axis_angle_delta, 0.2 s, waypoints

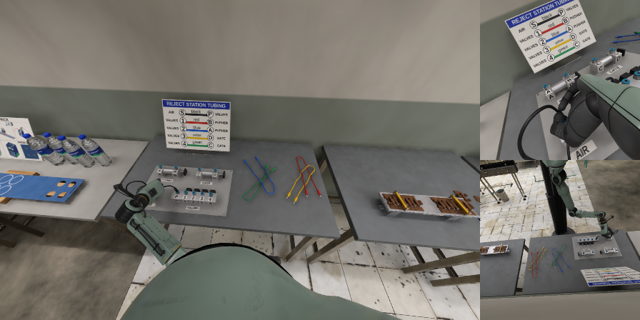R 674 329 84, 60 51 -61, 53 -83 -17, 0, tips 25 42 129, 25 68 129, 8 54 76, -14 52 67. Base. Head -15 48. Camera 103 -23 799, 65 -17 -74, -26 -97 0

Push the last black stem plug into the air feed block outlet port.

position: 0.1 0.4 -1.0; rotation: -0.25 0.97 0.08 0.9; gripper: 0.0; thumb: 0.1 2.5 -1.6; index: 0.5 -2.3 -1.4; middle: 0.0 -0.1 0.1; ring: 0.0 0.0 -0.1
